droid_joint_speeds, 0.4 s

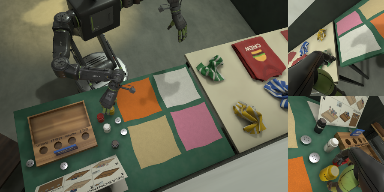R joints 92 32 -89 82 56 -106 108, 584 -251 68, 0 0 -100, 43 -90 0, 52, tips 14 13 124, 23 80 125, 6 80 125, -10 40 66, -21 39 59. L joints 102 76 -70 118 83 -89 41, 430 330 206, 0 0 -100, -100 0 0, 96, tips 15 12 123, 21 -106 124, 4 -106 125, -13 -107 122, -28 -104 102. Torso joints 283. Base. Camera 1006 -482 1216, -29 34 -89, 59 80 11

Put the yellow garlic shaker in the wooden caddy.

[-0.04, 0.00, -0.01, 0.01, -0.02, 0.02, 0.03, 0.46, 0.000, 0.000, 0.000, 0.000, 0.000, 0.000, 0.000, 0.000, 0.000, 0.000, 0.000, 0.000, 0.000, 0.000, 0.000, 0.00, 0.00, 0.00, 0.00, 0.00, 0.00, 0.00, 0.00, 0.000, 0.000, 0.000, 0.000, 0.000, 0.000, 0.000, 0.000, 0.000, 0.000, 0.000, 0.000, 0.000, 0.000, 0.000, 0.000, 0.000, 0.000, 0.000]
